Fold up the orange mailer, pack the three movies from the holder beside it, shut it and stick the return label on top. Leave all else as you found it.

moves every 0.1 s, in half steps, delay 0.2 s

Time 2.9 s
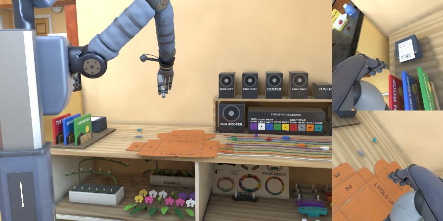C510 R493548651500600500487500599096t515488623i521606624m504606625r487607622l472604602e493453564 L380542692500600500513500401096t515512623i521394624m504394625r487393622l472396602e308511643

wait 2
Li501500500r500511501l500502501
Li502500500m501500500r500542494l502524507
Lm502500500r502564467l506554496
Li502500500r503553447l507562468
Lr502525452l504540454
Ll502514464
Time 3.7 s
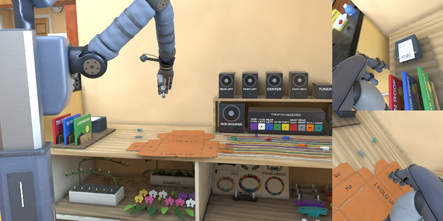C510 R493548651500600500487500599096t515488623i521606624m504606625r487607622l472604602e493453564 L380542692500600500513500401096t515512623i523395624m505394625r488435615l474421609e308511643

Lr500500493
Lr500500498l501500497
Ll501500498
Ri501500500r500489501l500498501 Ll501500498
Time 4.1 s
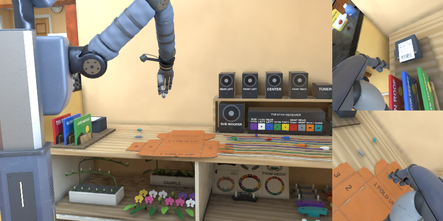C510 R493548651500600500487500599096t515488623i521606624m504606625r487607622l472604602e493453564 L381542692500600500513500401096t515512623i524395624m506394625r490460567l478462564e308511643

Ri502500500m501500500r500458494l502476507 Lr500500499
Rm502500500r502436467l506446496 Ll500500498
Rm502500500r503447447l507438468
Ri501500500r502475452l504460454
Ll500499499
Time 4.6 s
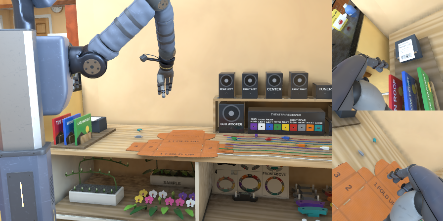C510 R493548651500600500487500599096t515488623i523605624m505606625r488565615l474579609e493453564 L381542692500600500513500401096t515512623i524395624m506394625r490460566l479462561e308511643

Rl501500485
Rr500500498l501500497
R500494500l501500498 L500494500
R500480500r500500499e499482499 L500480500e500482500
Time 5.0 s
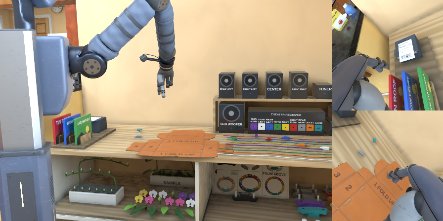C510 R493548651500600500487500599096t515488623i524605624m506606625r490540567l478539564e493453564 L381542692500600500513500401096t515512623i524395624m506394625r490460566l478461560e308511643

R500464500l500500498e499464499 L500464500e500464500
R499454499l500500498e499456499 L499454499e500456500
R499456499e499458499 L499456499e500458500
R500464500e501462501 L500466500e500464500
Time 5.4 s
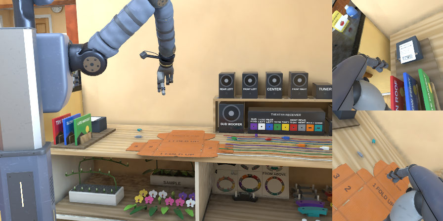C510 R493544651500600500487500599096t515488623i524605624m506606625r490540566l479539562e492449564 L381538692500600500513500401096t515512623i524395624m506394625r490460566l478461560e308507643

R500482500e504474504 L500482500e500476500
R500496500
hold
hold
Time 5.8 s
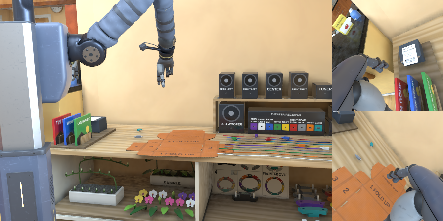C510 R493537651500600500487500599096t515488623i524605624m506606625r490540566l478539560e492441564 L380531692500600500513500401096t515512623i524395624m506394625r490460566l478461560e308499643

hold
hold
B500500498
B500500494
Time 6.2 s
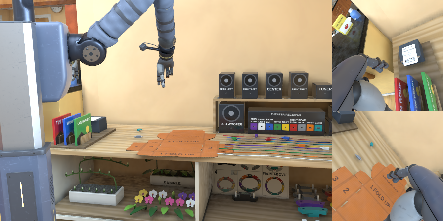C510 R493537651500600500487500599096t515488623i524605624m506606625r490540566l478539560e492441564 L381531692500600500513500401096t515512623i524395624m506394625r490460566l478461560e308499643

B500500488
B501500482
B501500476
R501500499 L503500500 B501500471
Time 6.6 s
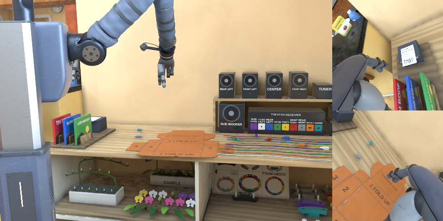C510 R495537649500600500489500599096t515488623i524605624m506606625r490540566l478539560e493441562 L383531692500600500511500401096t515512623i524395624m506394625r490460566l478461560e309499644

B501500466
B501500461
B501500456
R500500497 B502500452
